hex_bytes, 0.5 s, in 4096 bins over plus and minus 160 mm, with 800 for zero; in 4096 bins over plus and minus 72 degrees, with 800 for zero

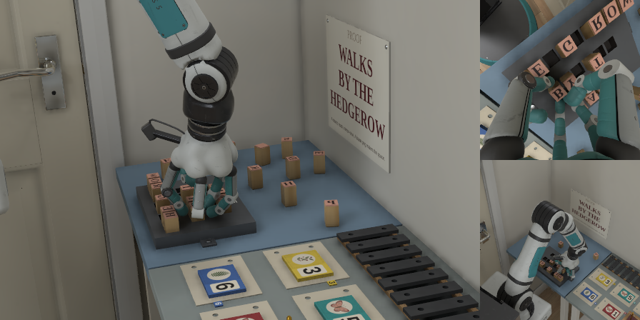R -97 517 1216, -15 95 28, 96 7 26, 24, tips 0 -29 147, 26 -9 108, 7 12 146, -11 15 146, -26 -8 108. Camera 559, -2 34 94, 100 6 0

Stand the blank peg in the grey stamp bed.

91B85D6BE7FE7E575AD468008008008008008008128088048057FA80C800800800
